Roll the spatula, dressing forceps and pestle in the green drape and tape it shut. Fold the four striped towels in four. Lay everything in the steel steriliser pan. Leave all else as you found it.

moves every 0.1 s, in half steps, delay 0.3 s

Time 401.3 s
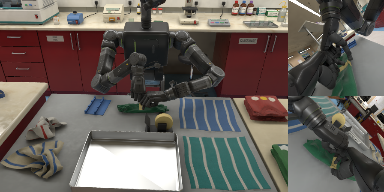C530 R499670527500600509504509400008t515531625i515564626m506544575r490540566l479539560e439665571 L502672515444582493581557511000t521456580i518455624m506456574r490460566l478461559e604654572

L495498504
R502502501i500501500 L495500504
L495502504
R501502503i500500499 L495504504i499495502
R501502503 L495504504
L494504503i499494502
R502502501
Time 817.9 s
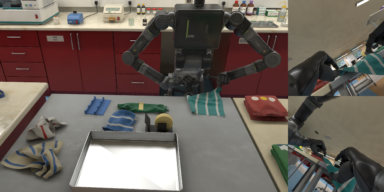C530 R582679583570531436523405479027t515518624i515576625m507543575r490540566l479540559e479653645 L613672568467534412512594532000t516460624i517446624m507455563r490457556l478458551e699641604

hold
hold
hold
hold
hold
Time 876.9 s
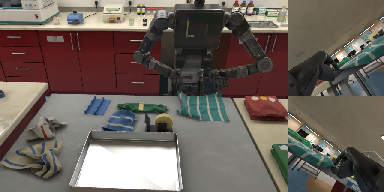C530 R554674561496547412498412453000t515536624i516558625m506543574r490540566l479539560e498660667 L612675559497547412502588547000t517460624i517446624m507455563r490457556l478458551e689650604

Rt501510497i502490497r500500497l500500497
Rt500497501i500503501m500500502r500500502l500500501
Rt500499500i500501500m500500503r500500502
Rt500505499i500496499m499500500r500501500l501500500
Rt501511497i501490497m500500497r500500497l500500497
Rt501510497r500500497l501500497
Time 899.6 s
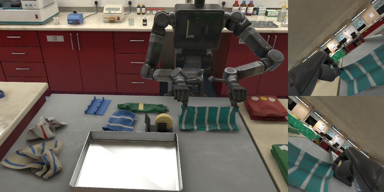C530 R552660495497572431497431428000t515542623i517555624m506545563r490543556l478542551e511664609 L611659495497572431503569572000t517460624i517446624m507455563r490457556l478458551e685632578

R501528519e504508525 L500528521
R500528516e505508524 L499528518
R499530513e504508521 L500530516
R500526512e506506517 L499528513
R501522510e505504515 L499522509
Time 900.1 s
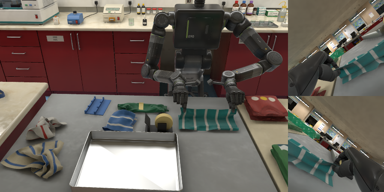C530 R552666500497572431497430428000t515542623i517555624m506545563r490543556l478542551e512667616 L611666499497572431503569572000t517460624i517446624m507455563r490457556l478458551e686636582

R500516507e505502512 L499516506
R498512503e503502506 L500512504
Re502502504 L498506503
L499502502
hold
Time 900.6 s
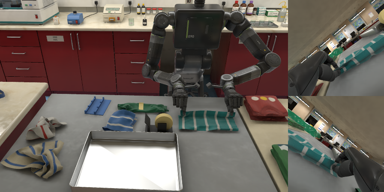C530 R552672502497572431497430428000t515542623i517555624m506545563r490543556l478542551e513668620 L611672502497572431503569572000t517460624i517446624m507455563r490457556l478458551e685638584

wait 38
R501490503502500501500 L500488500
R502482501 L499478497
R500470500502498501500 L500466493502500501500e505480487
R501464498504498500500 L497458489504500500500
R500454496504500500500 L497446485
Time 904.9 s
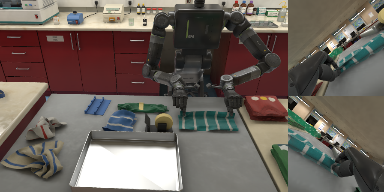C530 R552673502497572431497431428000t515542623i517555624m506545563r490543556l478542551e513668620 L611673502497572431503569572000t517460624i517446624m507455563r490457556l478458551e685639584

R501450494 L497440477504500500500
R499446486503500499500 L498436471
R498448476e498486460 L498438464e497468473
R497452466 L496444459
R496456459 L496448451
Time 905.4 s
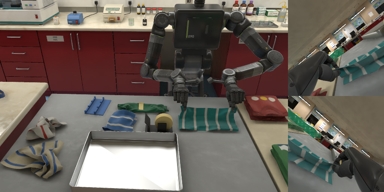C530 R552664502497574433497433426000t515542623i517555624m506545563r490543556l478542551e511666615 L611662499497574433503568574000t517460624i517446624m507455563r490457556l478458551e686634580

R498460455 L497454450
R498464455 L497456445
R497470452 L496462442e481474473
R496472451 L495468440e478476471
R497476450 L497478436e476480474
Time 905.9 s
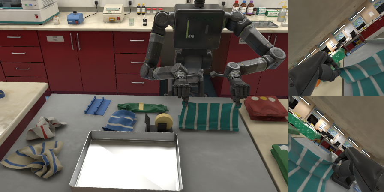C530 R552653493497575434497434425000t515542623i517555624m506545563r490543556l478542551e511662603 L611649488497574433503567574000t517460624i517446624m507455563r490457556l478458551e684627574

R497482450 L496488438e472488477
R496488454 L498492443e473490480
R499492462e502480469 L496494454
R498494471e493480475 L498494464
R499494481e490480481 L497496477
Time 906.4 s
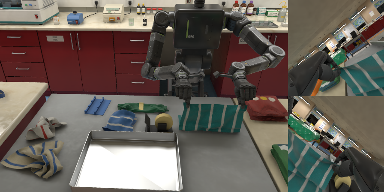C530 R551647480497575434497434425000t515542623i517555624m506545563r490543556l478542551e512656592 L610643472497574433503567574000t517460624i517446624m507455563r490457556l478458551e678622567

R499500497498500499500e491492495 L500498496498500499500
R498500511 L500500512
R498504524497500501500 L500504528497500501500
R499504530 L500506537497500501500
R501510538496500500500 L501508547496500500500
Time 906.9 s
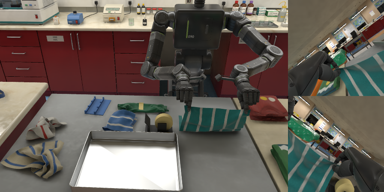C530 R551646473497574433497433426000t515542623i517555624m506545563r490543556l478542551e512652587 L610643464497574433503567574000t517460624i517446624m507455563r490457556l478458551e674621564

R503514543496500500500 L501510551496500500500
R501516547 L501516554
R501516547 L502518552497500501500e522514522
R500520544 L501520554e520512521
R501522542 L502524552
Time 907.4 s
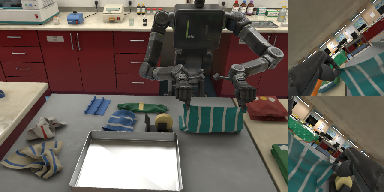C530 R551649481497573431497431427000t515542623i517555624m506545563r490543556l478542551e510656593 L610645473497572431503569572000t517460624i517446624m507455563r490457556l478458551e678624568

R502524540 L502528549
R501526538e500522539 L501530547
R501530535 L503534543
R500534532 L500538539
R501536531 L501542538
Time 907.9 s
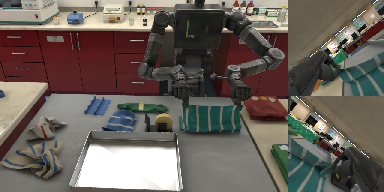C530 R551654491497572431497431428000t515542623i517555624m506545563r490543556l478542551e508660602 L610651485497572430503570571000t517460624i517446624m507455563r490457556l478458551e683628574

R500538528 L502544533e504516516
R499540525 L500546528
R500540521 L500548523
R501538514 L499546518
R501532510 L499540513
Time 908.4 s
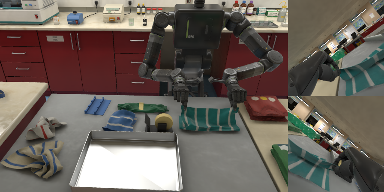C530 R552663499497572431497431428000t515542623i517555624m506545563r490543556l478542551e508664612 L611661494497572430503570572000t517460624i517446624m507455563r490457556l478458551e685634579

R500524507 L499528509
R499516506 L500520504
R498510503
L499502502
hold
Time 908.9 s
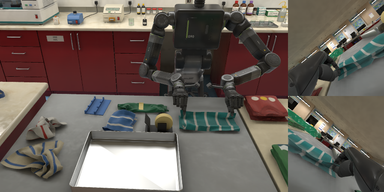C530 R552671502497572431497431428000t515542623i517555624m506545563r490543556l478542551e509666617 L611671498497572430503570571000t517460624i517446624m507455563r490457556l478458551e684638582

hold
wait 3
R500496500
hold
hold
hold
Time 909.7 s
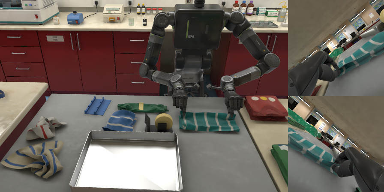C530 R552673502497572431497431428000t515542623i517555624m506545563r490543556l478542551e509667618 L611673499497572430503570572000t517460624i517446624m507455563r490457556l478458551e684639583

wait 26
Rt501508497i501491497l500500501 Lt499490497i501509497
Rt500504499i500495499m500500502r500498502l500500502 Lt499494498i501505498m500501503r500502502l501501502
Rt500495501i499502501m500499507r500498506l501497504 Lt498502500i499497500m500501507r500501504l500501503
Rt500492501i499505501l501498507 Lt498506501i499494501r500502508l501502507
Rt500492501i499505500r500499504 Lt498507501m500500504r500501505l500501504
Rm500500502r500500502l500500503 Lm500500502r500500502
Rt500499500m500500502r500500502l500500502 Lt500501500m500500502r500500502l500500502
Rm500500502r500500502 Lm500500502
